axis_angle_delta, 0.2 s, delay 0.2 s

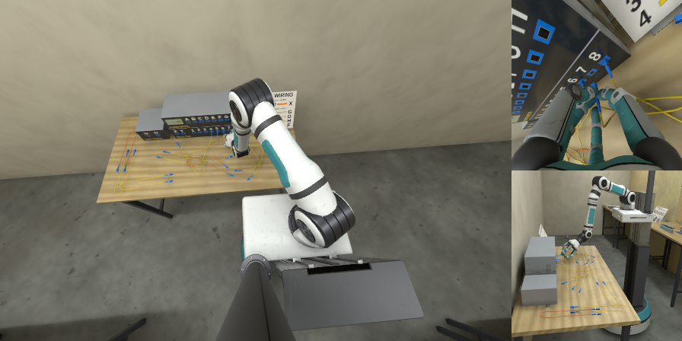R 645 289 73, 77 26 -58, -63 19 -75, 28, tips 0 -11 146, 9 2 146, 17 23 141, -16 22 141, -10 0 147. Base. Camera 3 184 950, 41 -3 -91, -8 -100 0

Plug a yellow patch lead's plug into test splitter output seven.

position: 1.7 0.9 -1.9; rotation: -0.44 -0.69 0.58 5.1; gripper: 2.5; thumb: 0.0 0.5 -0.3; index: -0.9 -0.2 -0.4; middle: 0.0 0.0 0.0; ring: 0.0 0.0 0.0; little: 0.8 -0.1 -0.4
